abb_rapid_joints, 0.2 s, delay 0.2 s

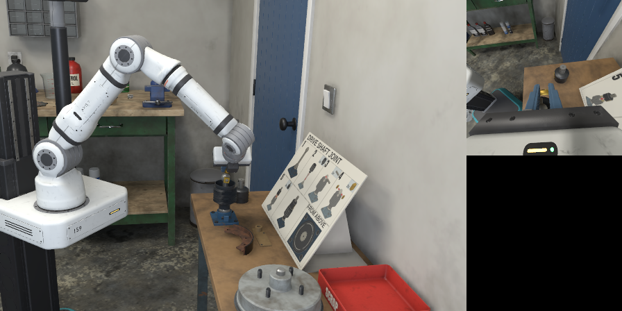R joints -17 33 97 46 79 47, 488 295 163, -48 60 -64, 78 63 0, 16. Torso joints 453. Camera 1177 -907 648, -46 83 -30, 87 50 4
MoveAbsJ [-16.8,33.3,96.8,46.3,78.8,46.5], vmax, fine, tool0;
g_MoveTo 16.4;
Set_torso [452.8];

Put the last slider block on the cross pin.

MoveAbsJ [-16.2,34.3,98.1,47.5,80.5,42.9], vmax, fine, tool0;
g_MoveTo 0.4;
